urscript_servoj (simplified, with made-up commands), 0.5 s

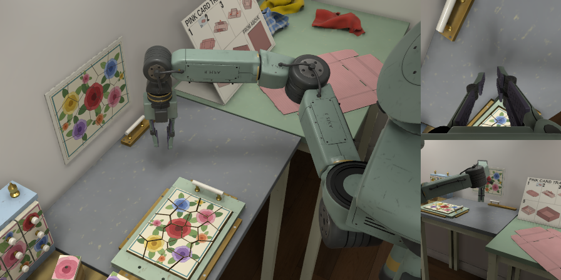R joints 58 107 -87 88 -73 92 85, 767 -118 81, 2 2 -100, -81 -58 -2, 24. Torso joints 568. Base. Camera 176 680 976, 36 -65 -67, -88 -48 -1
servoj([1.0193, 1.8676, -1.5164, 1.5318, -1.2721, 1.6109, 1.4808])
rq_move(203)
set_torso([0.568])
set_base([0.000, 0.000, 0.0000])

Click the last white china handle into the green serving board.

servoj([0.8375, 1.8282, -1.6146, 1.1146, -1.3709, 1.4538, 1.8303])
